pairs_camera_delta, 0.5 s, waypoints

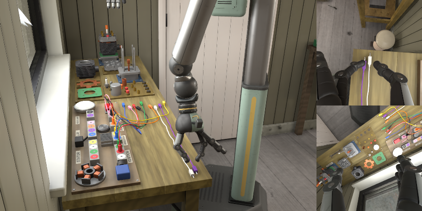R -186 -488 1584, 1 90 43, -24 42 -88, 126, tips 0 -75 145, 23 74 147, 0 74 147, -23 74 147. L 112 170 1099, 9 100 1, -98 9 -20, 18, tips 0 19 144, 23 -102 129, 0 -17 147, -23 -102 130. Base. Camera 686, -1 -90 -43

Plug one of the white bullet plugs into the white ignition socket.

R: position x=-1 y=+0 z=+0 | L: position x=+5 y=+46 z=-4 rotation rx=-15.9 ry=+0.4 rz=-3.1 grip=+1 thumb thumb_x=+0 thumb_y=+1 thumb_z=+0 index index_x=+0 index_y=+0 index_z=+0 middle middle_x=+0 middle_y=-1 middle_z=+0 ring ring_x=+0 ring_y=+0 ring_z=+0 | base forward=+0 left=+0 turn_left=+0.0
